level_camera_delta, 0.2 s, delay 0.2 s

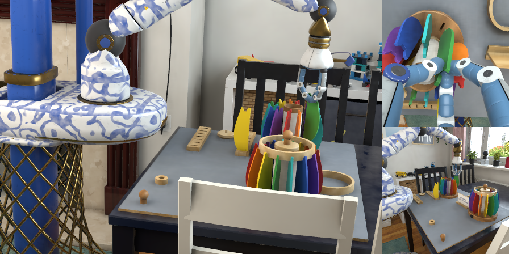R 367 433 1734, -1 100 1, -63 1 -78, 0, tips 0 -10 145, 4 5 144, -5 5 145. Base. Camera 640, 1 29 96, 100 -4 0

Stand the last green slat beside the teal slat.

R500512501500500499537t500529479i469479468m531480468 B500500500
